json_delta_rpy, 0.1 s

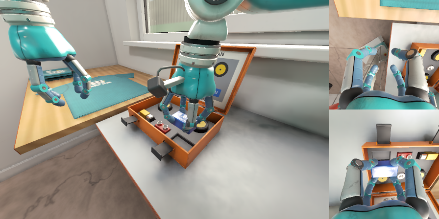R 375 18 99, 5 7 -100, 98 20 6, 42, tips 0 -27 123, 28 0 122, 0 28 122, -28 0 122. L 345 285 151, 0 0 -100, 97 25 0, 48, tips 0 30 123, 31 0 123, 0 -31 123, -30 0 123. Base. Head 12 33. Camera 165 19 260, 82 18 -55, 21 -98 0

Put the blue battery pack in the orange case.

{"right": {"position": {"x": -1.0, "y": -0.8, "z": -9.3}, "grip": 0.21}}
